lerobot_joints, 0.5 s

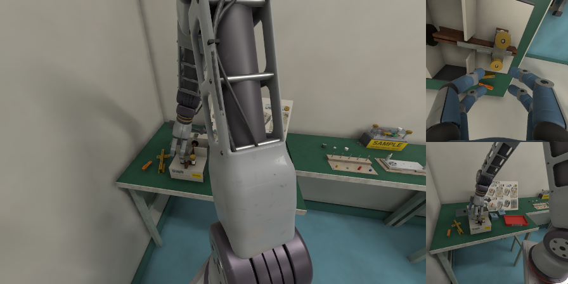R joints 32 22 120 28 36 172, 728 -192 945, 21 20 -96, -68 73 0, 41, tips 18 -29 147, 18 28 147, -18 28 147, -18 -28 147. Torso joints 403. Base. Head -50 37. Camera 270 123 1388, 51 -62 -60, -77 -64 0
{"j1.pos": 31.9, "j2.pos": 22.3, "j3.pos": 120.1, "j4.pos": 28.4, "j5.pos": 36.5, "j6.pos": 172.1, "grip.pos": 32, "thumb_x.pos": 18.0, "thumb_y.pos": -28.5, "thumb_z.pos": 147.0, "index_x.pos": 18.4, "index_y.pos": 28.0, "index_z.pos": 146.6, "middle_x.pos": -18.4, "middle_y.pos": 28.2, "middle_z.pos": 146.7, "ring_x.pos": -18.4, "ring_y.pos": -27.9, "ring_z.pos": 146.7, "t1.pos": 402.7, "forward.pos": 0.0, "left.pos": 0.0, "turn_left.pos": 0.0, "pan.pos": -50.5, "tilt.pos": 36.8}

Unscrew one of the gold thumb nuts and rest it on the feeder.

{"j1.pos": 32.1, "j2.pos": 23.6, "j3.pos": 120.5, "j4.pos": 29.5, "j5.pos": 35.1, "j6.pos": 170.3, "grip.pos": 19, "thumb_x.pos": 18.0, "thumb_y.pos": -18.6, "thumb_z.pos": 147.0, "index_x.pos": 18.4, "index_y.pos": 19.2, "index_z.pos": 146.6, "middle_x.pos": -18.4, "middle_y.pos": 19.4, "middle_z.pos": 146.7, "ring_x.pos": -18.4, "ring_y.pos": -19.1, "ring_z.pos": 146.7, "t1.pos": 402.7, "forward.pos": 0.0, "left.pos": 0.1, "turn_left.pos": 0.0, "pan.pos": -50.4, "tilt.pos": 36.8}
